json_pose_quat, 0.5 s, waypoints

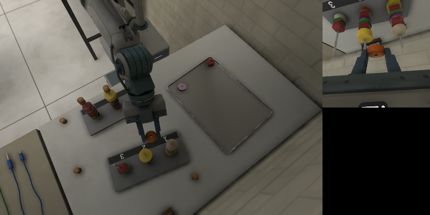R 672 -178 199, 57 -19 -80, 31 95 0, 34. Base. Camera 804 -213 712, -35 20 -92, 51 86 -1
{"arm": {"position": [0.672, -0.178, 0.199], "rotation": [0.313, 0.151, 0.936, -0.050], "gripper": 0.034}, "base": [0.000, 0.000, 0.000]}

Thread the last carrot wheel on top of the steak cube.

{"arm": {"position": [0.683, -0.287, 0.214], "rotation": [0.315, 0.083, 0.945, -0.031], "gripper": 0.031}}
